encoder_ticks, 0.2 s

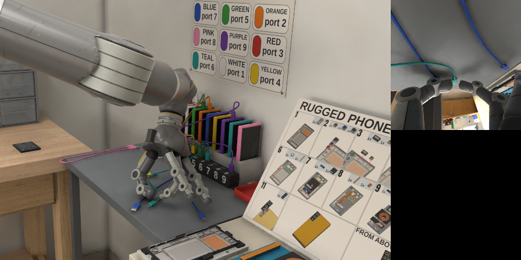R joints 63 108 77 86 130 -138 -6, 480 -215 18, -49 -17 -86, -2 -98 20, 12, tips 0 -19 158, 30 125 156, 0 16 160, -30 123 158. Torso joints 914. Base. Camera -263 -810 473, 80 53 -29, 56 -83 4
2767,3274,2930,3032,3523,478,1983,12,0,-19,158,30,125,156,0,16,160,-30,123,158,914,0,0,2048

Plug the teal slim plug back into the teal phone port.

2763,3280,2925,3026,3510,483,1981,12,0,-19,158,30,125,157,0,16,160,-30,124,157,914,0,0,2048
